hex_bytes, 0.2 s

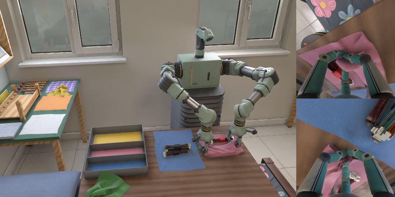R 307 956 1157, 0 100 3, -8 -3 100, 4, tips 0 -6 144, 10 7 147, -10 6 147. L 504 953 1201, -1 100 4, 13 4 -99, 3, tips 0 3 144, 10 -6 147, -11 -8 148. Base. Camera 973, -1 47 88, 100 2 0

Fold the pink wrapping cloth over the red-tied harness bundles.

7FC7FE7E8800800800FFF8008008008008008008008008007FB8037E9800800800FED800800800800800800800800800800800800
